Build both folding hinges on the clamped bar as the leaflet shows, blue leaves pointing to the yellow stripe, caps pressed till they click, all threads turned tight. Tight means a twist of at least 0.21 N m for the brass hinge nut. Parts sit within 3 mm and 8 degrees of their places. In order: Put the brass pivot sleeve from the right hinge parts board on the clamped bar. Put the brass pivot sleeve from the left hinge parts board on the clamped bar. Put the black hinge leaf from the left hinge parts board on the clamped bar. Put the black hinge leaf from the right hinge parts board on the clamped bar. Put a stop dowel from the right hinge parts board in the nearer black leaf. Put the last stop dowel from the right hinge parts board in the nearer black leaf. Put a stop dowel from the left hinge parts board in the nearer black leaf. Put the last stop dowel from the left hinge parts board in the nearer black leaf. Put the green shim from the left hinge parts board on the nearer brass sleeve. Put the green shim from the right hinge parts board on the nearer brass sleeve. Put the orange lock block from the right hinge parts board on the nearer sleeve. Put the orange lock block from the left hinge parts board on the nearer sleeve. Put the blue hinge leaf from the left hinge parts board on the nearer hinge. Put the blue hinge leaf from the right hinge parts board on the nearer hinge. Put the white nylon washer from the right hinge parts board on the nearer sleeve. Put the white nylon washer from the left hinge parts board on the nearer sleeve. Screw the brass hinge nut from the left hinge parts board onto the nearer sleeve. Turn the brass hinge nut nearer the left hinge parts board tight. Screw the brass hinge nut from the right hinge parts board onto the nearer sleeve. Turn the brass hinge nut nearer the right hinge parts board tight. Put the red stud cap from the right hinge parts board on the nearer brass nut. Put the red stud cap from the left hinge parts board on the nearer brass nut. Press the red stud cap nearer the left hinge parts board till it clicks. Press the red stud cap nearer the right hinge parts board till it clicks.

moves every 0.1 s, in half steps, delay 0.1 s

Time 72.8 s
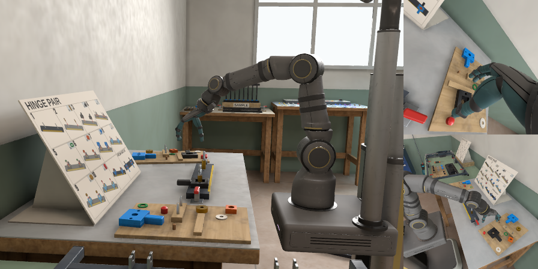C510 R490562586503600502402502521072t513497605i520582605m505582605e577498538

R487542587497450505500
R491544559497462505500
R495538534498474502500
R497528515500484500500
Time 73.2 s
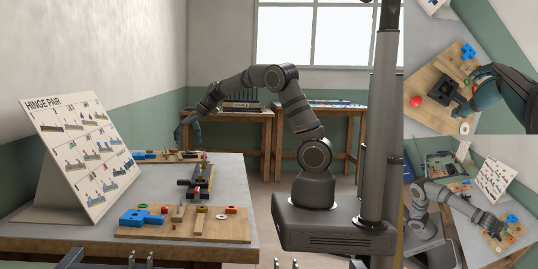C510 R488568603500600500400500492072t513497605i520582605m505582605e561505548

R499516506500492500500
R498508500
hold
hold
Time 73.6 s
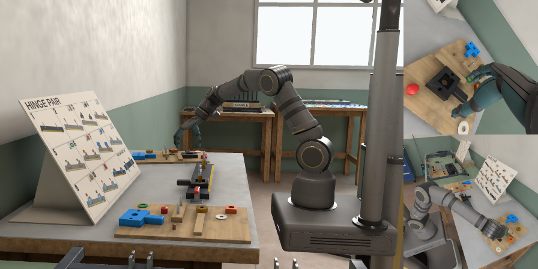C510 R488572605500600500401500485072t513497605i520582605m505582605e559507551

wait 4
R500500498
hold
hold
hold
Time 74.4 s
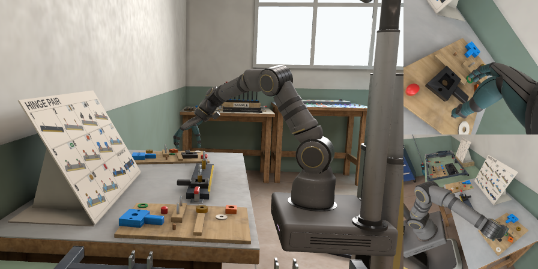C510 R488572605500600500401500485072t513497605i520582605m505582605e559507551

Ri500497500m500499500
Rt500506500i500492500m500494500
Rt500511500i500487500m500488500
Rt500511500i500487500m500488500
Rt500510500i500487501m500488500
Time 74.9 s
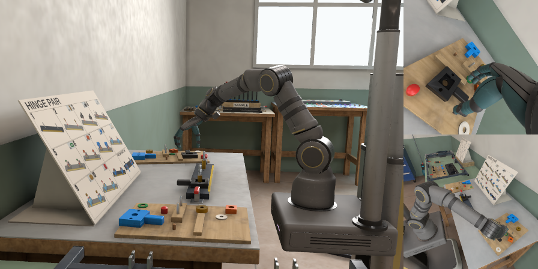C510 R488572605500600500401500485057t513504605i520572605m505574605e559507551

Rt500510500i500488500m500488500
Rt500510500i500495500m500489500
Rt500510500i500495500m500495500
Rt500499500i500498500
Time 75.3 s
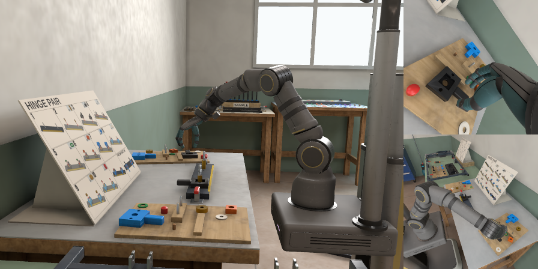C510 R488572605500600500401500485033t513515605i520560605m505560606e559507551

Rt500505499i499494499m500496499
Rt500503500i500499500m500498500
Rt500508499i500497500m500497499
R500500500t500501500i500501500m501500500
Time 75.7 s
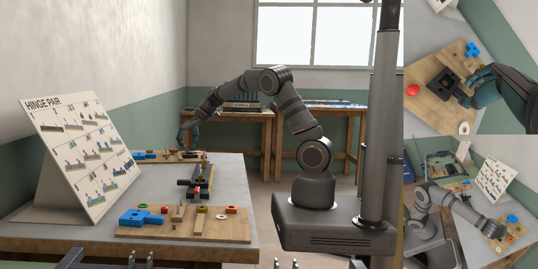C510 R488572605500600500401500485025t513519605i520557605m505558605e559507551

R500512500500498500500t500501500
R498526498500496500500t500499500
R498536498
R498534500m499500500
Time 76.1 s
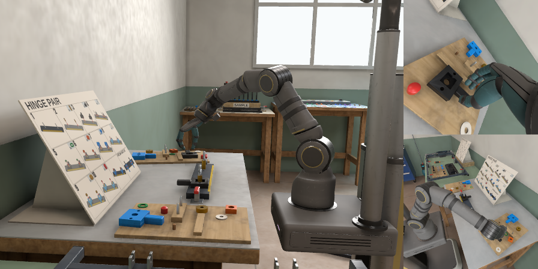C510 R488574605500600500401500483024t513521604i520557605m506557605e559507551

R500524500
hold
hold
hold
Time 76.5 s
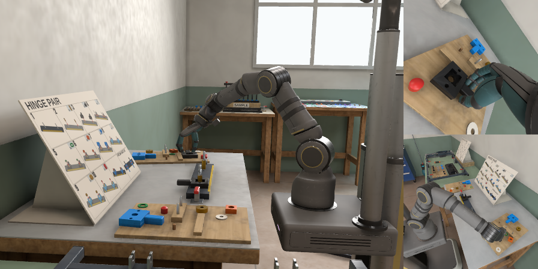C510 R488578605500600500401500483024t513521604i520557605m505558605e558508552

hold
Rt500504500i500497500m500497500
Rt500505500i500496500m500496500
Rm500496500
Rt500504500i500496500m500496500
Rt500499500i500496500m500496500
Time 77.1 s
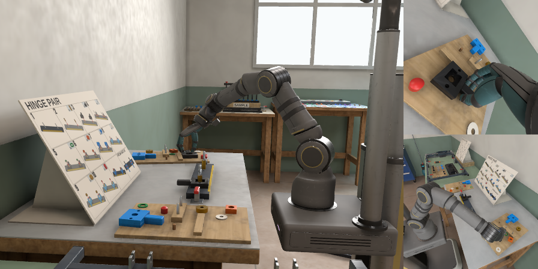C510 R488578605500600500401500483017t513525604i520554605m505554605e558508552

Rt500501500i500499500m501500500
Rt501509497i500498499m500497498
Rt502519494i499495498m500494497
Rt502522492i499491497m499491496
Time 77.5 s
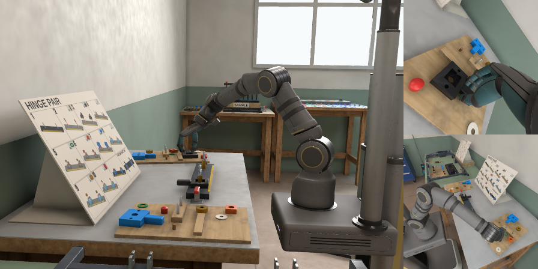C510 R488578605500600500401500483015t513525604i520553605m505553605e558508552

hold
Ri499490497m499490496
Rm500490496
R498498500
R498492500i498491497
R500480498500496500500
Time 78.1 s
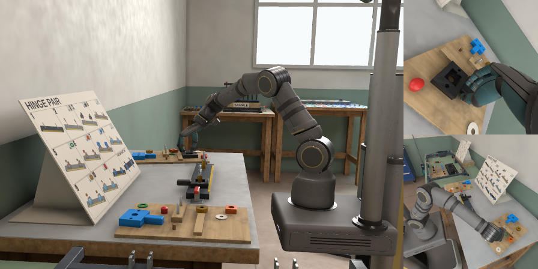C510 R488578605500600500401500483013t513527604i520552605m505552605e558508552

R501460494500484500500
R501442479500466500500
R504428448500446500500
R509424414500432500500
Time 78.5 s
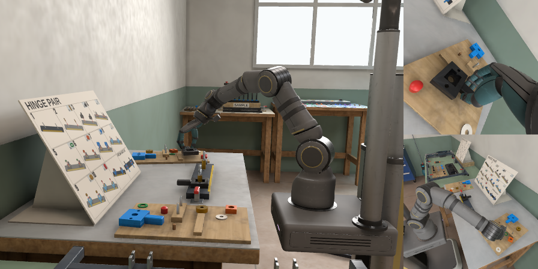C510 R488573604500600500403500476013t513527604i520552605m506552605e558508552

R511432387500424500500
R513446370500420500500
R513462362500418498500
R514472355500416498500
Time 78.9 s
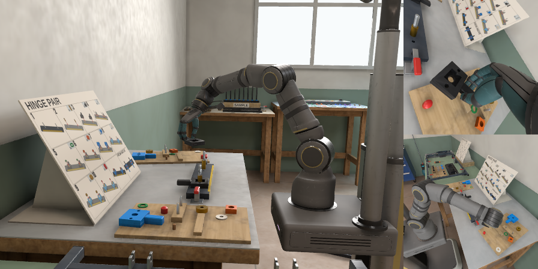C510 R489562588499600501420500439013t513527604i520552605m506552605e561505549

R514482355500416498500
R513488360498420498500
R512494372498426498500
R509500389498438498500
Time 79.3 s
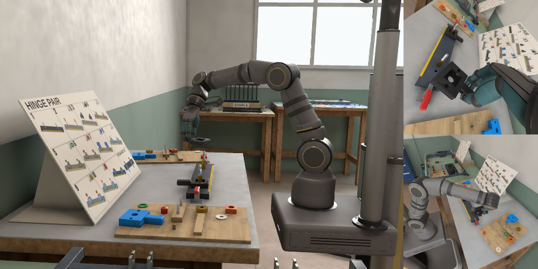C510 R491558564500600501457501410013t513527604i520552605m506552605e563503544

R509506414498450500500
R507512439500464500500
R504514464500476500500
R500512482500486500500
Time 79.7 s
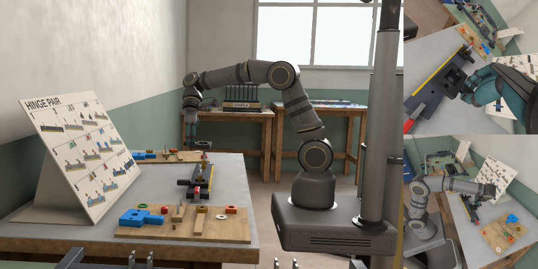C510 R493559548500600500487500401013t513527604i520552605m506552605e563503541

hold
R500504498
hold
hold
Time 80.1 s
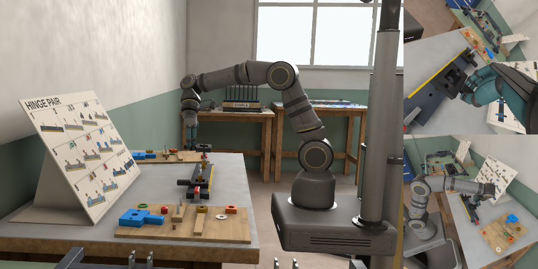C510 R493560545500600500494500400013t513527604i520552605m506552605e562503541

hold
R500500502500500498500
R500502502497502495500
R500506502496504493500
R500510502
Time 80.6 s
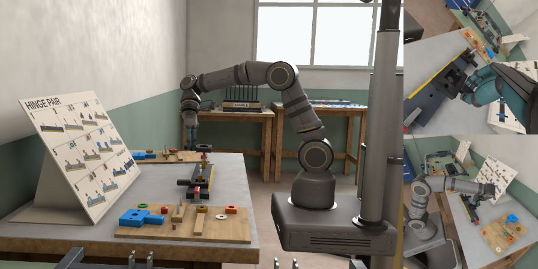C510 R493561545501600499493500400013t513527604i520552605m506552605e562503541

R500514502
R500514500
R500514500
R500514500
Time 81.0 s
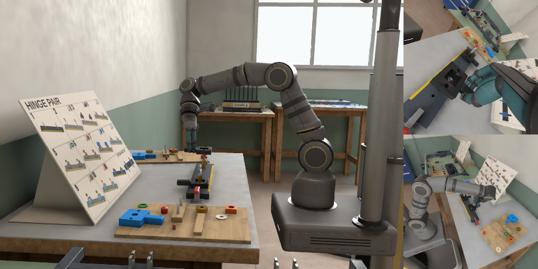C510 R493563546503600499492499400013t513527604i520552605m506552605e561504541

R500514500
R500514500
R500514500
R500514502
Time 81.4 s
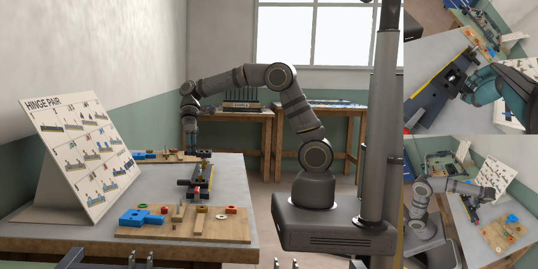C510 R493566545503600499492499400013t513527604i520552605m506552605e561504541

R500514502t503520492
R500514502
R498514500
R498514500
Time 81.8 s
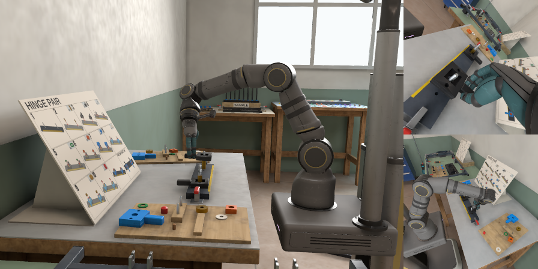C510 R493568546503600499492499400013t513527604i520552605m506552605e560504542

R498514500
R500514500
R500516500
R500516500
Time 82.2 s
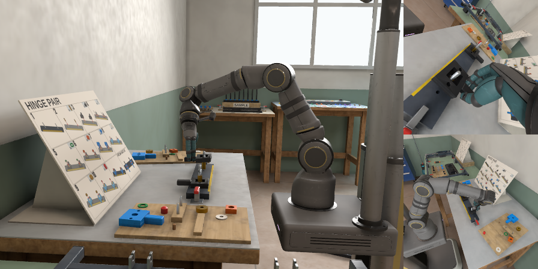C510 R493570546503600499492499400013t513527604i520552605m506553605e560504542

R500498500t502519493i499490496
hold
hold
hold
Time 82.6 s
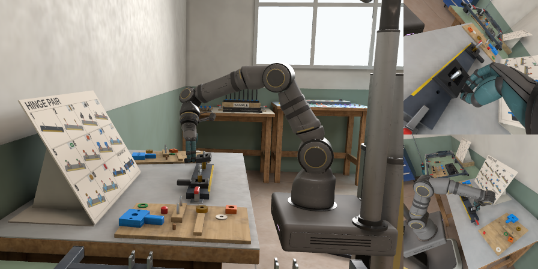C510 R493571545503600499492499400013t513527604i520552605m506553605e560505542

hold
hold
hold
R500498502499500506500
R502494502499500515500
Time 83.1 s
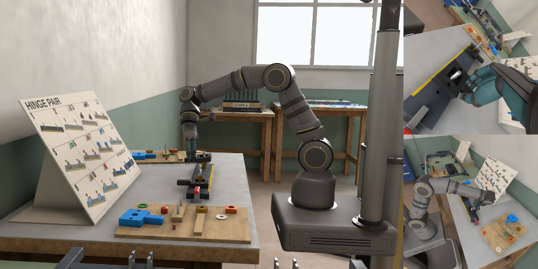C510 R493570545503600499492499400013t513527604i521552605m506553605e560504542

R503490503499500523500
R503486503498500525500
R503490503499500521500
hold
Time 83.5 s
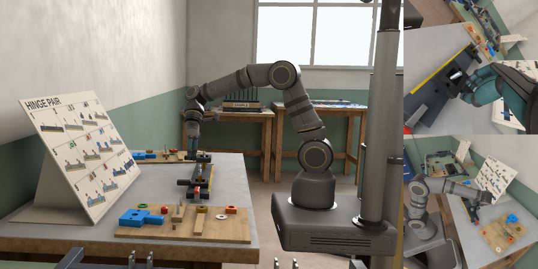C510 R493569546491600498492497400013t513527604i521552605m506553605e564502541

R500502500
R500508500
R500514500
R500514500
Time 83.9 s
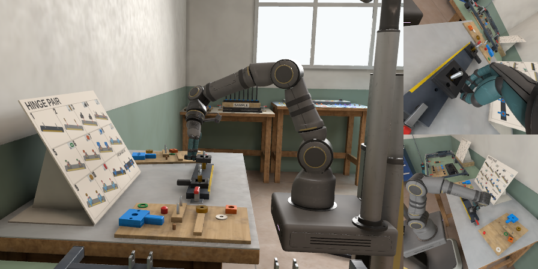C510 R493569546487599498492497400013t513527604i521552605m506553605e566502541

R500514500
R500514500
R500514500
R500514500
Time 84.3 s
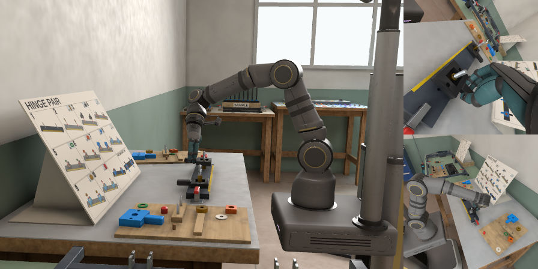C510 R493572546487599498492497400013t513527604i521552605m506553605e565502541

R500514500
R498516500
R498516500
R498514502
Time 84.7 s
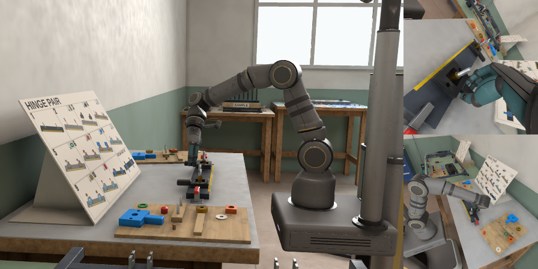C510 R493575546488599498492497400013t513527604i521552605m506553605e564502541

R500510502
hold
R500502500
hold
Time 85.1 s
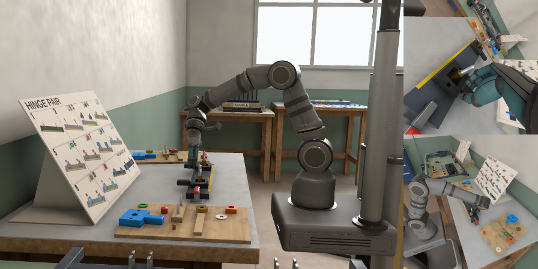C510 R493576546487599498492497400013t513527604i521552605m506553605e564503541

hold
Rt502512496i499494498m499493497
R500502500t500503499i500498499m500498499
Rt500499500i500501500m500501500
R500500500t500499500i500502500m500502500
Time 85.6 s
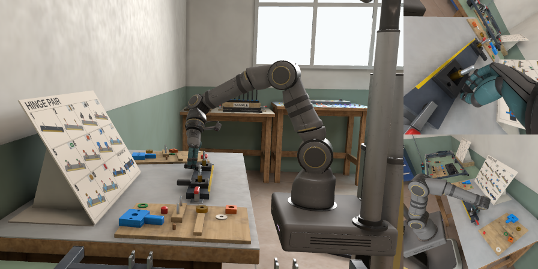C510 R493576546487599498492497400014t514527604i521553605m505553605e564503541

R500486500t500499500i500503500m500502500
R498470500t500498500i500503500m500503500
R498444500t500494500i500506500m500505500
R498424502i500505501m500505500
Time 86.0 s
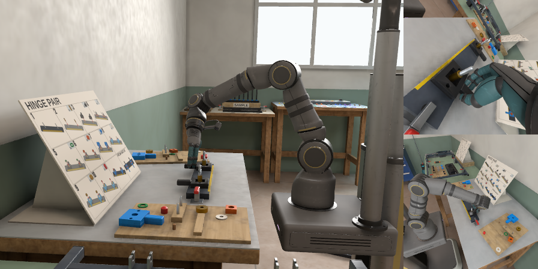C510 R493575546488599498492497400018t513524604i521555605m506555605e564502541

R500422502
R500432502t499498500i499501500
R500456500
hold
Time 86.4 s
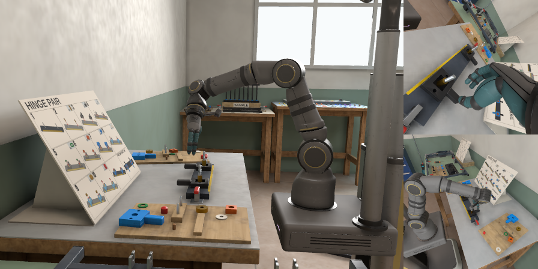C510 R493563546487599498492497400028t513519604i521560605m506560605e567501540

hold
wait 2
Rt500499501i500502501
Rt500493501i499509502m499493497
Rt500483501i497519501m499480481
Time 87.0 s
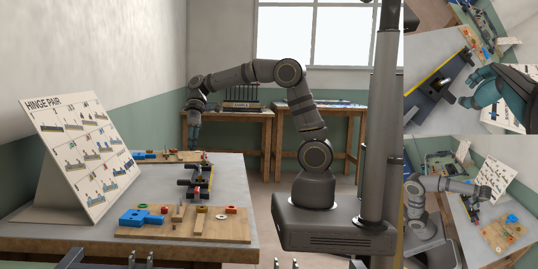C510 R493560546487599498492497400030t512518605i520561605m506560605e567501540

Rt500475499i495525499m499478468
Rt500477498i496521497m498485466
Rm500494475
Rm501500490
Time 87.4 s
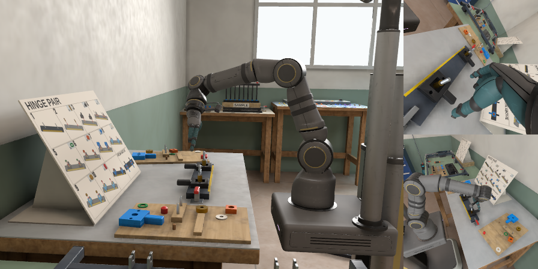C510 R493560546487599498492497400056t512494604i516587605m504537572e567501540

Ri497503499m501499494
Ri498503499
hold
R500498502t500506501i499498501
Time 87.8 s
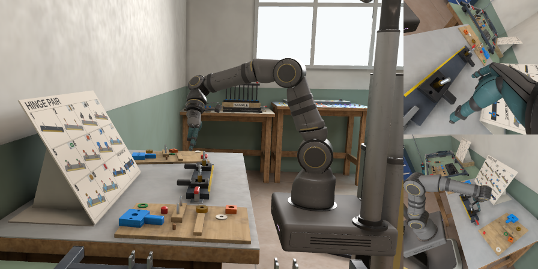C510 R493560546487599498492497400060t512490603i513589604m505536563e567501540

R496492509500506498500t501509499i500492501
R492486518500516498500t501513494i500489496
R480484537500532498500t500513488i500488491
R470486556499548496500t500511488i500488487
R457490580499564494500t500511491i500490490
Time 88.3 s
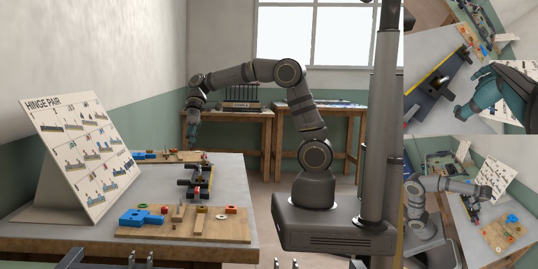C510 R492558548488599499485497401040t513504599i513576602m505536563e567501541

R446496596499576494500t501511496i501490495
R443502608499584494500t500504499i500501500
R440508612499588494500t500505498i501494498m500500498
R440510614497588495500t500502499i500496499m500500499
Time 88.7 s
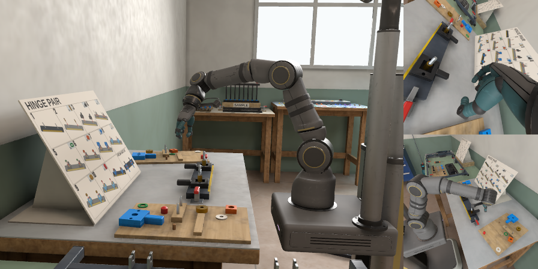C510 R484558563492600502447497415023t514516591i513565592m505536563e564503543

R440514612497588495500i501494498
R441522612497588495500t500506499i501492498m500500498
R443530609497588497500t500500501i500499500m500500501
R449538598495582497500t500501500i500497500m500501500
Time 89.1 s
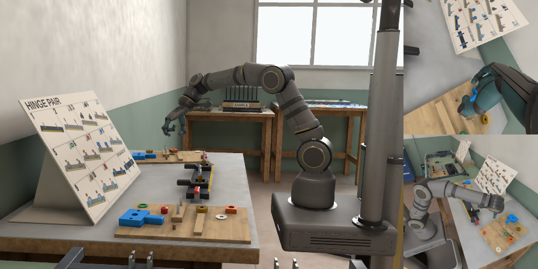C510 R475560581497600502413499451017t514518590i514560591m505536561e559506547

R457544582496572499500t500498501i499503502m500500502
R470546556498558498500m500500501
R481544535498544500500
R491534516500528500500i500501500
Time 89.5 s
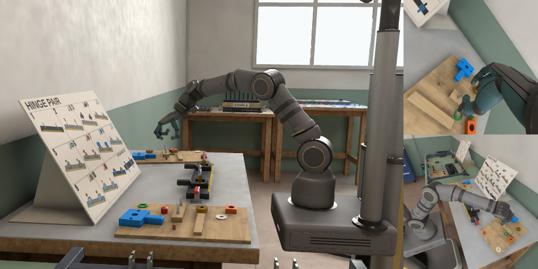C510 R468567596500600500400500492017t513519591i514560592m505536562e552511550

R495524507500518500500
R498512502
R500506500500504500500
R500502500
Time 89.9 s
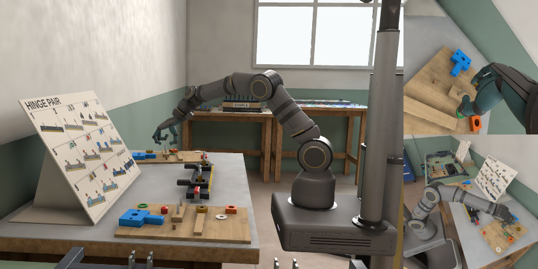C510 R466571598500600500400500506018t513518591i514561592m505536562e551511549

hold
hold
R500512500t501505500i501495500
R500524500
R500530500i501495500
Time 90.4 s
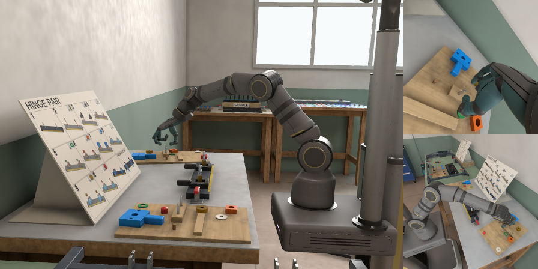C510 R466572598500600500400500506017t513519591i514560592m505536562e551511549

R500524500i500495500
R500514500i500495500
Rt500501500i500495500
Rt500502500i500495500
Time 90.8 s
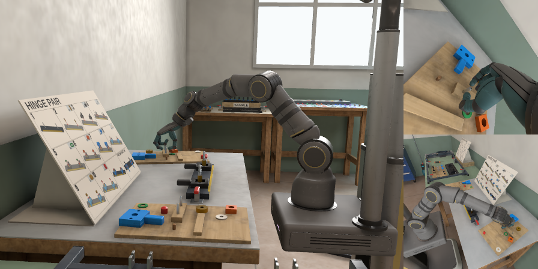C510 R467576598500600500400500506009t514523591i515554592m505536562e551512549

Rt500503500i500495500
Rt501504500i501495500
Rt500504500i501494500
Ri501495499
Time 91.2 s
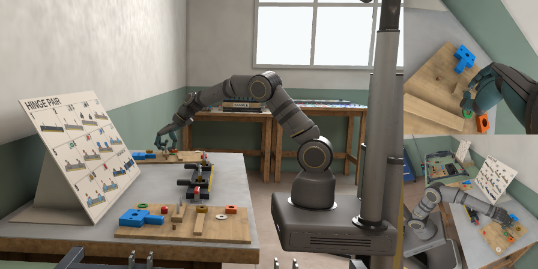C510 R466576598500600500400500506004t515526591i515548592m505536562e551512549

Rt500504499i501496499
Rt500499499i500499499
Rt500501498i500497498m500500499
R500498502t500503498i500496498m500500497
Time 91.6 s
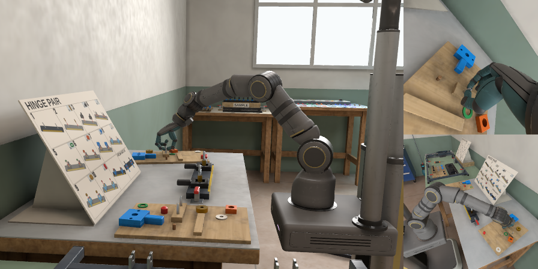C510 R466576598500600500400500506000t515529591i516544592m505536562e551512549

R500494502
R500488500t501504499m500500497
R500482500t501504499i501496498m500500497
R500476500
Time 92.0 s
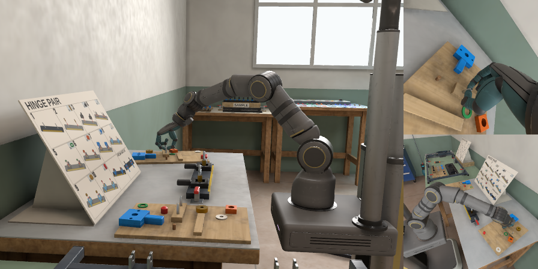C510 R466576598500600500400500506000t514529590i516544592m505536560e551512549

R502470500m500500497
R505458493500496500500
R512446481500490502500
R528440453500482502500m500501498
